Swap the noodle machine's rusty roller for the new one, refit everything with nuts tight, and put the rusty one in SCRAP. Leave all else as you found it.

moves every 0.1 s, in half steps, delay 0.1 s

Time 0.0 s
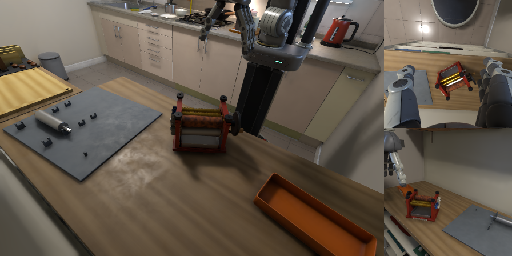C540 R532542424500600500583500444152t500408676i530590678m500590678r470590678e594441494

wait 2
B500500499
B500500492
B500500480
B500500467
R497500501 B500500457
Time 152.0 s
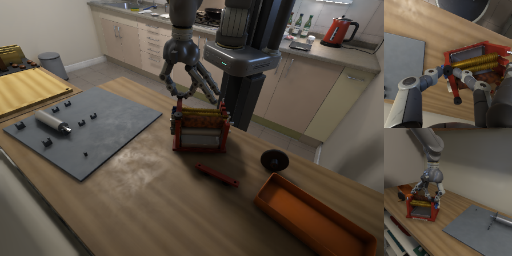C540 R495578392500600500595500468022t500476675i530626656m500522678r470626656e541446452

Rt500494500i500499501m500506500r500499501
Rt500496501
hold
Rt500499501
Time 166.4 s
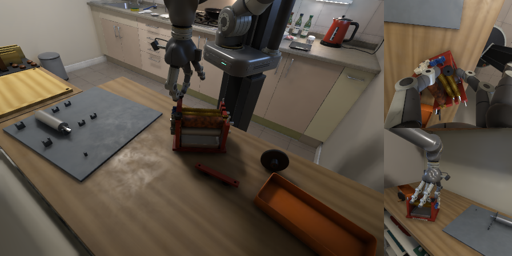C540 R495577391500600500553500585035t500470676i530625657m500528678r470625656e583474419

R500502500500560500500
R500500500500540500500
R500500500500520500500
hold
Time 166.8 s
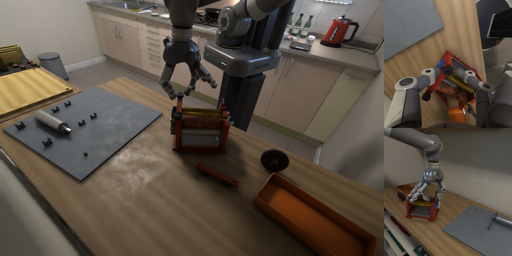C540 R495578391500600500587500550035t500470676i530625657m500528678r470625656e588484413

hold
R499500502
Rt500504500m500497501
Rt500505500m500496501
Rt500505500m500496500
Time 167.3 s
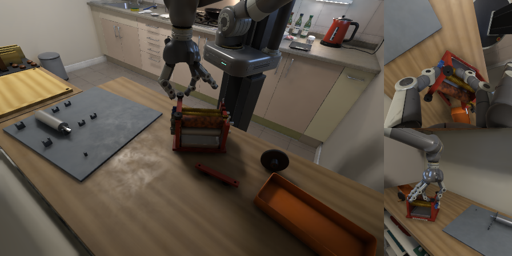C540 R495578392500600500588500548034t500470676i530625657m500528678r470625656e588484413

Rt500505500m500494500
Rt500505500m500494500
Rt500505500m500495500
Rt500505500m500499500
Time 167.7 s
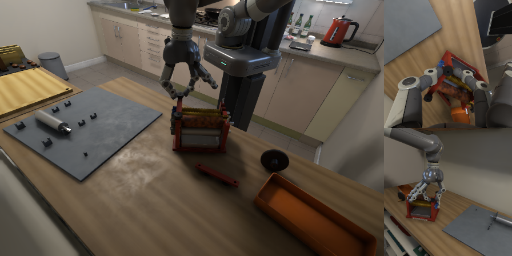C540 R495578392500600500587500549022t500476676i530625657m500522678r470625656e588484413

Rt500510496i500497502m500484493r500496503
Rt500520491i500494505m500468485r500493506
Rt500528486i500493506m500457475r500493506
Ri500492506m500458477r500492506
Ri500492506m500458477r500492506
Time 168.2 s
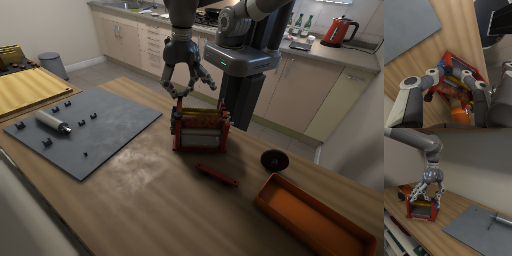C540 R495578392500600500587500549017t500479675i530620661m500520678r470620661e588484413

Ri500492506r500492506
Ri500492505r500492505
Ri500492505r500492505
Ri500492505r500492505
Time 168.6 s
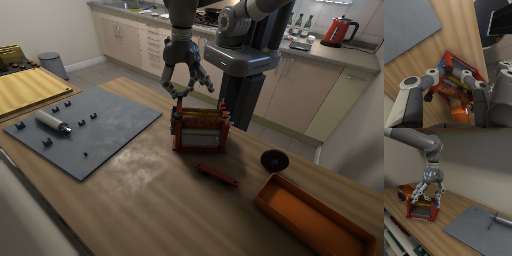C540 R495578392500600500587500549017t500479675i530610668m500519677r470610668e588484412

Ri500492505r500492505
Ri500492504r500492504
hold
R502496501
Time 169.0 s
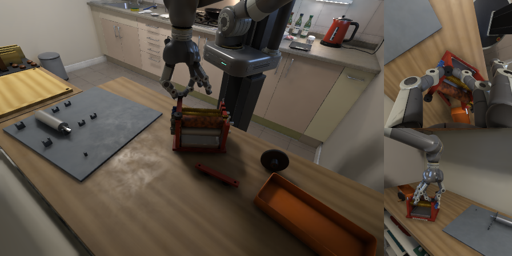C540 R495578392500600500587500549017t500479675i530601674m500519677r470600674e588484412

Ri500496501r500496501
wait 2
Ri500513493r500513493
Ri500517491r500517491
Ri500517491r500517491
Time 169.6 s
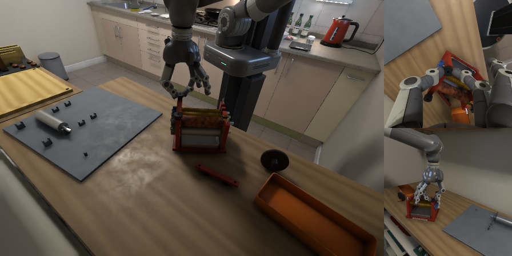C540 R495578392500600500587500549017t500479675i530600673m500519678r470600673e588484413

Ri500516489r500516489
Ri500513490r500513490
Ri500512491r500512491
Ri500507495r500507495
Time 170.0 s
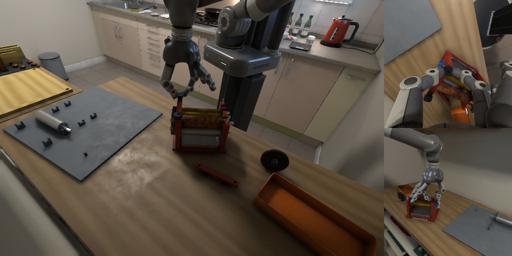C540 R495578392500600500587500549017t500479675i530620661m500519678r470620661e588484413

Ri500504496r500505496
hold
hold
R500498500500484500500
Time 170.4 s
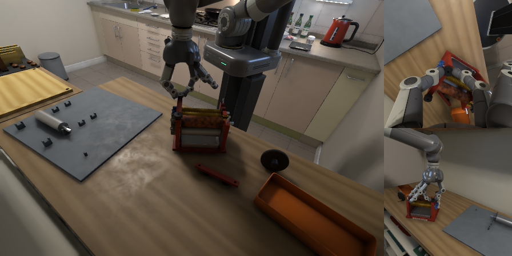C540 R495578392500600500587500549017t500479675i530622659m500519678r470626656e588484413

R500498500500466500500
R501496503500444500500
R501496503500424500500
R499498502500412500500
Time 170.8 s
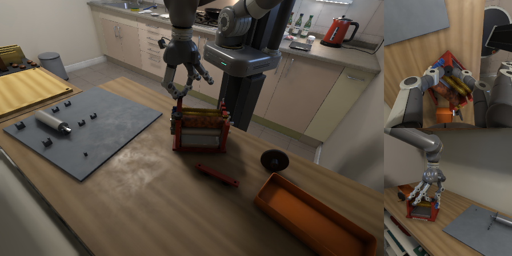C540 R495578392500600500566500575017t500479675i530621660m500519677r470626655e586479415

R499498502500406500500
R502496501500402500500
R499496502500402500500
R499498502500402500500
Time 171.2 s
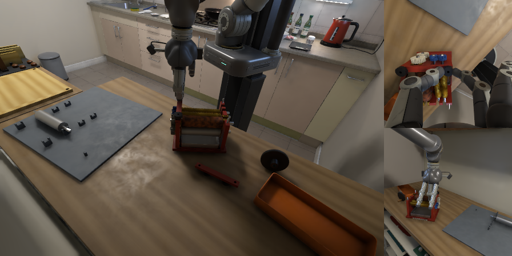C540 R495578392500600500499500600017t500479675i530621660m500519678r470626655e578466424

R499498502500402500500
R499496502500402500500
R499496502500402500500
R499498502500402500500
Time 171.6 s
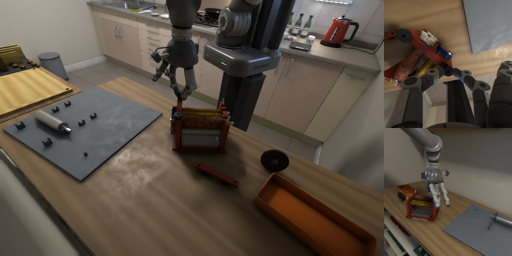C540 R495578392500600501429500571017t500479675i530621660m500519678r470626655e567456433

R500498500498404499500e462476531
R500496500498404499500
R500498500500402500500
R500498500500402500500
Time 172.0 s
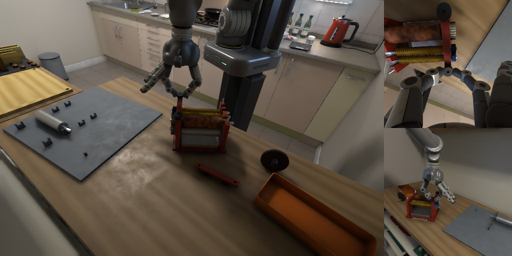C540 R495578392500600500400500502017t500479675i530621660m500519678r470626655e558450441

R500496500500402500500
R500496500500402500500
R500498500500402500500e480494515
R500496500500402500500
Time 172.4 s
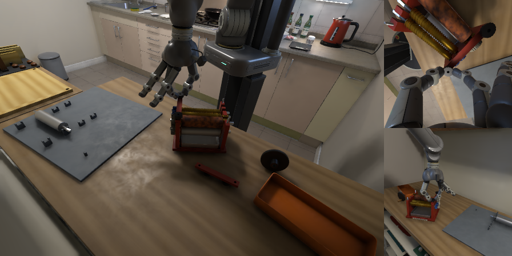C540 R495578392500600500427500432017t500479675i530621660m500519678r470626655e551448446

R500496500501402498500
R500496500501402498500
R500494500500404500500
R500494500500410500500
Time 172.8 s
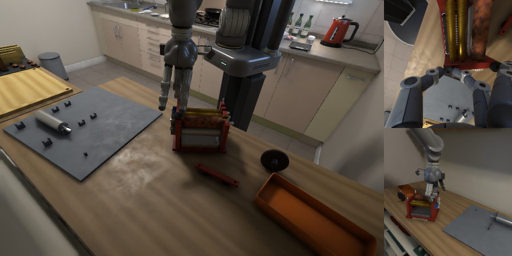C540 R495578392500600500495500400017t500479675i530621660m500519678r470626655e546447449

R500494500500418500500e492498507
R500494500498436499500
R500494500500458500500
R500494500500480500500
